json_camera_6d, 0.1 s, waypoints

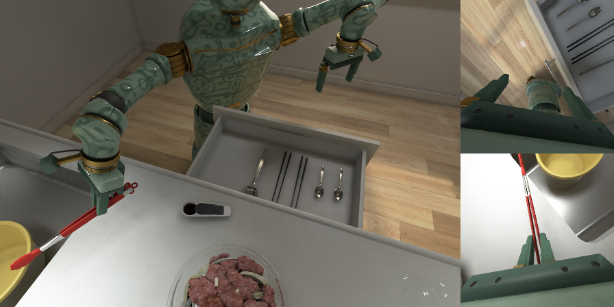R -296 120 574, -28 81 51, -69 -54 48, 13. L 337 -228 818, 3 63 78, -91 34 -24, 110. Camera 735, -3 -63 -77
{"right": {"position": [-0.296, 0.120, 0.574], "rotation": [-0.664, 0.218, -0.715, -0.693, -0.539, 0.479], "gripper": 0.013}, "left": {"position": [0.337, -0.228, 0.818], "rotation": [0.416, 0.697, -0.584, -0.909, 0.340, -0.241], "gripper": 0.110}}

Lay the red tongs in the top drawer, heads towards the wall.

{"right": {"position": [-0.276, 0.098, 0.578], "rotation": [-0.660, 0.210, -0.721, -0.694, -0.536, 0.480], "gripper": 0.007}, "left": {"position": [0.337, -0.229, 0.818], "rotation": [0.417, 0.697, -0.583, -0.909, 0.341, -0.242], "gripper": 0.110}}
